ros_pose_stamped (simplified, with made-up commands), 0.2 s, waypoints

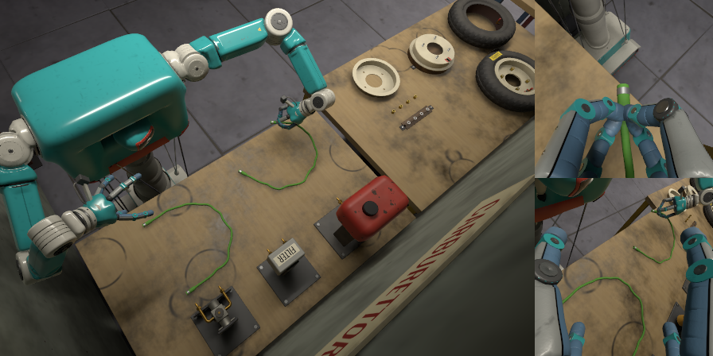R 321 -93 308, -24 79 -56, 97 23 -8, 126, tips 0 -73 123, 72 0 123, 0 72 123, -72 0 123. L 257 510 80, -44 -43 -79, -89 12 44, 1, tips 0 5 118, 6 0 117, 0 -10 121, -10 0 121. Base. Camera 756 -68 1164, -28 32 -90, 61 79 9
right_pose: {position: {x: 0.3210, y: -0.0926, z: 0.3082}, orientation: {x: -0.562, y: -0.681, z: -0.261, w: 0.389}}
right_gripper: {position: 0.1261}
right_thumb: {thumb_x: 0.0000, thumb_y: -0.0725, thumb_z: 0.1232}
right_index: {index_x: 0.0724, index_y: 0.0000, index_z: 0.1233}
right_middle: {middle_x: 0.0000, middle_y: 0.0724, middle_z: 0.1233}
right_ring: {ring_x: -0.0724, ring_y: 0.0000, ring_z: 0.1233}
left_pose: {position: {x: 0.2569, y: 0.5096, z: 0.0798}, orientation: {x: 0.664, y: -0.673, z: -0.002, w: 0.326}}
left_gripper: {position: 0.0014}
left_thumb: {thumb_x: 0.0000, thumb_y: 0.0051, thumb_z: 0.1178}
left_index: {index_x: 0.0059, index_y: 0.0000, index_z: 0.1171}
left_middle: {middle_x: 0.0000, middle_y: -0.0098, middle_z: 0.1212}
left_ring: {ring_x: -0.0101, ring_y: 0.0000, ring_z: 0.1212}
base: {forward: 0.0000, left: 0.0000, turn_left: 0.000}

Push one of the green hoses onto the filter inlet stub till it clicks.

right_pose: {position: {x: 0.3208, y: -0.0927, z: 0.3083}, orientation: {x: -0.562, y: -0.681, z: -0.261, w: 0.389}}
left_pose: {position: {x: 0.2570, y: 0.4960, z: 0.0864}, orientation: {x: 0.717, y: -0.616, z: 0.025, w: 0.325}}
left_gripper: {position: 0.0000}
left_thumb: {thumb_x: 0.0000, thumb_y: 0.0071, thumb_z: 0.1198}
left_index: {index_x: 0.0053, index_y: 0.0000, index_z: 0.1187}
left_middle: {middle_x: 0.0000, middle_y: -0.0028, middle_z: 0.1177}
left_ring: {ring_x: -0.0026, ring_y: 0.0000, ring_z: 0.1177}
